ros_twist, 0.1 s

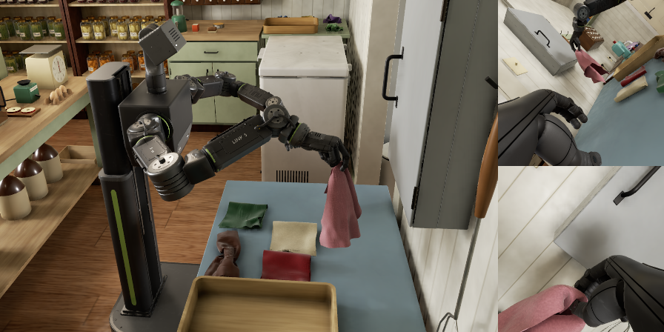R 635 -376 1091, 46 -12 -88, 85 -22 47, 0, tips 14 36 102, 20 48 104, 5 47 104, -9 36 47, -18 35 43. L 485 155 887, 25 -52 -82, -36 73 -57, 40, tips 13 -13 105, 20 -65 105, 5 -66 106, -8 -34 56, -18 -33 50. Base. Camera 561 -1469 1675, -13 87 -47, 99 13 -3

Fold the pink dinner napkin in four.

right_twist: {linear: {x: -0.005, y: 0.022, z: 0.000}, angular: {x: -0.04, y: -0.03, z: 0.02}}
right_gripper: {position: 0.001}
right_thumb: {thumb_x: 0.000, thumb_y: 0.000, thumb_z: 0.000}
right_index: {index_x: 0.000, index_y: 0.000, index_z: 0.000}
right_middle: {middle_x: 0.000, middle_y: 0.000, middle_z: 0.000}
right_ring: {ring_x: 0.000, ring_y: 0.000, ring_z: 0.000}
right_little: {little_x: 0.000, little_y: 0.000, little_z: 0.000}
left_twist: {linear: {x: 0.000, y: 0.000, z: 0.000}, angular: {x: 0.00, y: 0.00, z: 0.00}}
left_gripper: {position: 0.040}
left_thumb: {thumb_x: 0.000, thumb_y: 0.000, thumb_z: 0.000}
left_index: {index_x: 0.000, index_y: 0.000, index_z: 0.000}
left_middle: {middle_x: 0.000, middle_y: 0.000, middle_z: 0.000}
left_ring: {ring_x: 0.000, ring_y: 0.000, ring_z: 0.000}
left_little: {little_x: 0.000, little_y: 0.000, little_z: 0.000}
cmd_vel: {linear: {x: 0.000, y: 0.000}, angular: {z: 0.00}}
